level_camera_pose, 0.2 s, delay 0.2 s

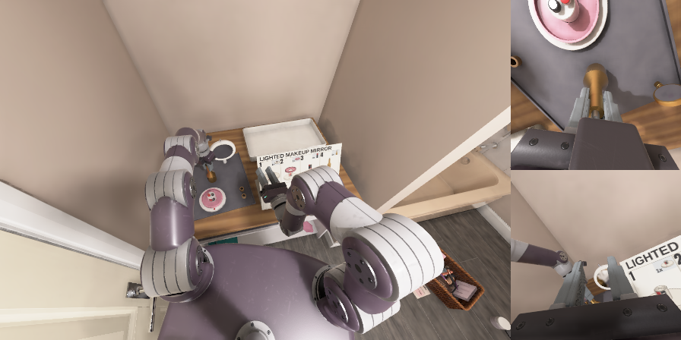R 34 603 423, -39 -9 92, 83 39 39, 36. L -248 808 593, 1 100 0, -92 1 40, 21. Base. Camera 933, 0 81 58, 100 0 0
R508651356461491592583539539036 L438702398501600500408501540021 B500500500

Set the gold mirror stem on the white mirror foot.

L439691390501600501406500535011
